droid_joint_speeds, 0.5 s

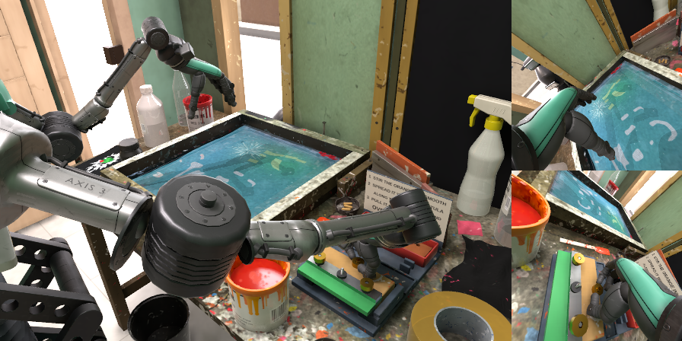R joints 62 44 -64 43 114 -68 -89, 569 -344 47, 1 4 -100, 33 94 4, 10, tips 17 28 106, 18 63 108, 6 44 74, -10 40 66, -22 39 60. L joints 38 7 -18 107 5 -99 20, 556 125 234, 0 0 -100, -100 0 0, 96, tips 15 12 123, 21 -106 124, 4 -106 125, -13 -107 122, -28 -104 102. Torso joints 259. Base. Camera 118 -705 597, 48 72 -51, 81 -58 -7

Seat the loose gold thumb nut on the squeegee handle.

[0.00, -0.01, 0.00, -0.02, 0.00, 0.00, -0.01, 0.94, -0.001, 0.005, -0.004, 0.000, -0.004, -0.005, 0.001, 0.000, -0.005, 0.000, 0.000, -0.006, 0.001, 0.000, -0.005, 0.00, 0.00, 0.00, 0.00, 0.00, 0.00, 0.00, 0.00, 0.000, 0.000, 0.000, 0.000, 0.000, 0.000, 0.000, 0.000, 0.000, 0.000, 0.000, 0.000, 0.000, 0.000, 0.000, 0.000, 0.000, 0.000, 0.000]
